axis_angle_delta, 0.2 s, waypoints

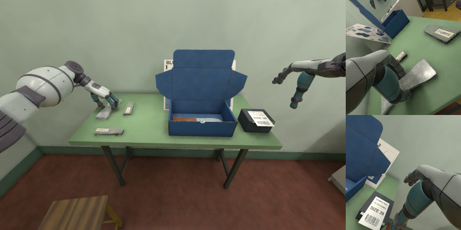R 769 -440 1005, 26 0 -96, 96 0 26, 119, tips 21 -14 152, 30 130 154, 6 130 154. L 931 426 803, 17 -3 -99, 7 100 -2, 42, tips 21 -25 153, 30 -87 154, 6 -88 154. Base. Head 2 37. Camera 262 3 1253, 80 3 -60, 3 -100 0

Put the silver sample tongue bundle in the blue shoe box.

right position: 0.0 0.0 0.0; thumb: 0.0 0.0 0.0; index: 0.0 0.0 0.0; middle: 0.0 0.0 0.0
left position: 0.0 0.0 0.5; gripper: 2.4; thumb: 0.2 -2.9 -0.7; index: 0.0 1.6 -0.4; middle: 0.0 1.0 -0.2
base: 0.0 0.0 0.0
